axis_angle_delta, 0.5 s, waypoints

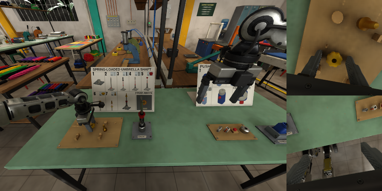R 393 -261 289, 0 0 -100, 0 -100 0, 110. L 494 288 23, 0 0 -100, -99 -14 0, 52. Base. Camera 127 -2 505, 80 -1 -59, -2 -100 0

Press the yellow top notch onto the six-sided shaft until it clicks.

left position: 0.0 0.0 0.0; rotation: -0.44 -0.86 -0.26 0.1; gripper: 2.1
